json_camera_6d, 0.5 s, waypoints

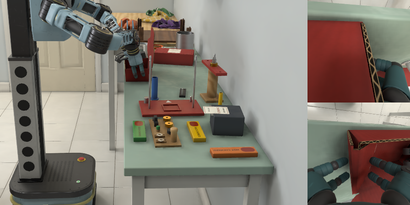R -70 -137 2114, 20 75 63, -15 -61 78, 40, tips 19 -28 112, 19 29 113, -19 27 112, -19 -28 112. L -69 -187 2310, 52 74 42, -13 -41 90, 3, tips 19 7 108, 19 -12 105, -19 -12 107, -19 7 108. Base. Camera 644, 2 -94 -35
{"right": {"position": [-0.070, -0.137, 2.114], "rotation": [-0.969, 0.247, 0.013, -0.145, -0.610, 0.779], "gripper": 0.040, "thumb": [0.019, -0.028, 0.112], "index": [0.019, 0.029, 0.113], "middle": [-0.019, 0.027, 0.112], "ring": [-0.019, -0.028, 0.112]}, "left": {"position": [-0.069, -0.187, 2.310], "rotation": [-0.841, 0.529, 0.118, -0.134, -0.413, 0.901], "gripper": 0.003, "thumb": [0.019, 0.007, 0.108], "index": [0.019, -0.012, 0.105], "middle": [-0.019, -0.012, 0.107], "ring": [-0.019, 0.007, 0.108]}, "base": [0.000, 0.000, 0.000]}

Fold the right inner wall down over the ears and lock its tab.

{"right": {"position": [-0.059, -0.124, 2.112], "rotation": [-0.932, 0.358, 0.049, -0.119, -0.432, 0.894], "gripper": 0.022, "thumb": [0.019, -0.020, 0.108], "index": [0.019, 0.019, 0.107], "middle": [-0.019, 0.018, 0.106], "ring": [-0.019, -0.018, 0.107]}, "left": {"position": [-0.069, -0.180, 2.314], "rotation": [-0.810, 0.570, 0.136, -0.144, -0.418, 0.897], "gripper": 0.000, "thumb": [0.019, -0.004, 0.098], "index": [0.019, 0.001, 0.095], "middle": [-0.019, 0.004, 0.094], "ring": [-0.019, -0.009, 0.093]}, "base": [0.000, 0.000, 0.000]}
